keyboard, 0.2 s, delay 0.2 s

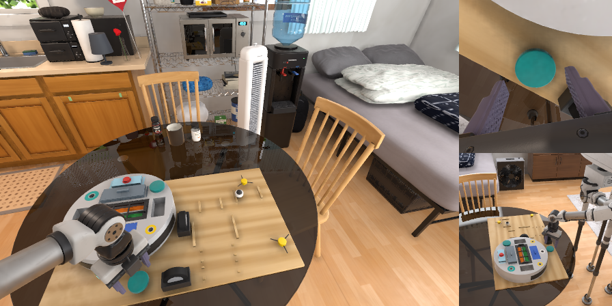R -246 586 242, 0 100 1, 55 -1 83, 66. Base. Camera 656, 0 61 79, 100 0 0

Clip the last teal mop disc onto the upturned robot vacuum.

> f19
